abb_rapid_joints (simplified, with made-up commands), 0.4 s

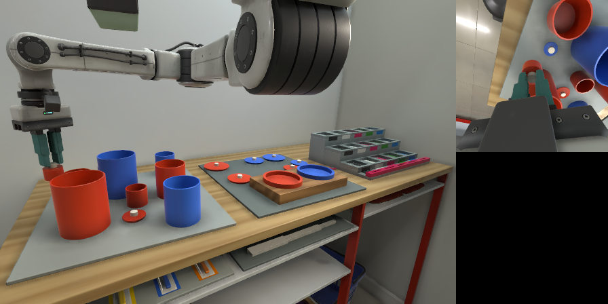R joints 1 90 -88 111 90 -92 70, 686 374 151, 0 0 -100, 64 -77 0, 16. Torso joints 445. Base. Camera 58 180 316, 90 -34 -26, -35 -94 2
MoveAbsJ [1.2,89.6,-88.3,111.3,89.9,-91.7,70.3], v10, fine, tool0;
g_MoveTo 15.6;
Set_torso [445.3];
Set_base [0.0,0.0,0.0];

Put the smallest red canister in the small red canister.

MoveAbsJ [13.6,90.8,-83.7,122.8,94.0,-94.8,62.0], v300, fine, tool0;
g_MoveTo 0.0;
Set_torso [453.6];
